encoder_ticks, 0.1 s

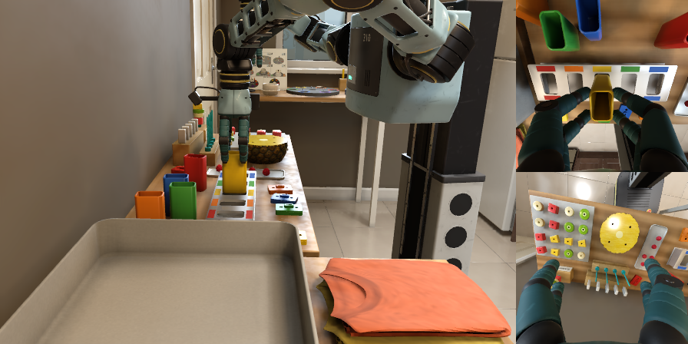R joints 155 88 -123 123 111 -115 -51, 327 -361 285, 0 0 -100, 0 100 0, 112, tips 19 -66 131, 19 66 131, -19 66 131, -19 -66 131. L joints -59 147 57 112 -70 69 -33, 425 117 129, 0 1 -100, -17 -98 -1, 27, tips 19 21 130, 19 -22 131, -19 -22 131, -19 21 131. Torso joints 703. Base. Camera 523 1014 367, -15 -94 -29, -99 16 1
3813,3049,652,3446,3306,734,1467,112,19,-66,131,19,66,131,-19,66,131,-19,-66,131,1382,3716,2693,3319,1250,2828,1669,27,19,21,130,19,-22,131,-19,-22,131,-19,21,131,703,0,0,2048

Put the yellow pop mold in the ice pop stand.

3813,3050,652,3446,3305,734,1467,112,19,-66,131,19,66,131,-19,66,131,-19,-66,131,1369,3714,2696,3321,1237,2824,1675,12,19,11,127,19,-6,125,-19,-6,125,-19,6,126,704,0,0,2048
